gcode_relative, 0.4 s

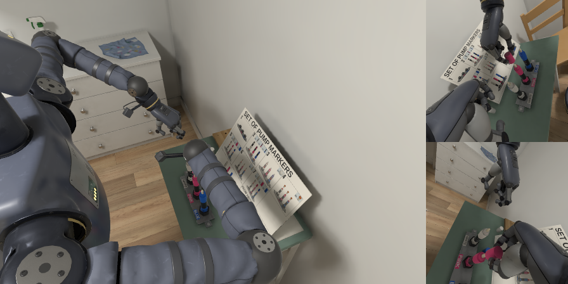R 405 128 194, 0 0 -100, 34 94 0, 9, tips 15 29 124, 15 62 125, 7 45 63, -10 42 56, -22 42 51. L 373 292 202, 0 0 -100, -71 71 0, 28, tips 16 -17 107, 16 -77 107, 6 -43 74, -10 -40 66, -22 -39 59. Camera 243 -423 929, 26 63 -73, 91 -41 -3

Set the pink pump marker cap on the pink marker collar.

T1 G91 G1 X-1.6 Y2.0 Z-2.2 A0.0 B0.0 C0.0 S0.0
T2 G91 G1 X0.0 Y0.0 Z0.0 A0.0 B0.0 C0.0 S28.0
